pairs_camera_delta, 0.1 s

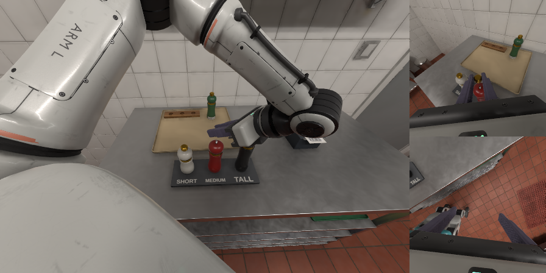R 475 147 105, 0 73 68, 81 40 -43, 128. L 33 -18 436, -55 7 83, 72 -47 51, 24. Base. Head 36 43. Camera 503, 0 -73 -68

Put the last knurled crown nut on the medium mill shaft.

R: position x=+0 y=+0 z=+0 | L: position x=+6 y=+5 z=-1 rotation rx=+0.0 ry=+0.0 rz=+0.0 grip=-23 | base forward=+0 left=+0 turn_left=+0.0
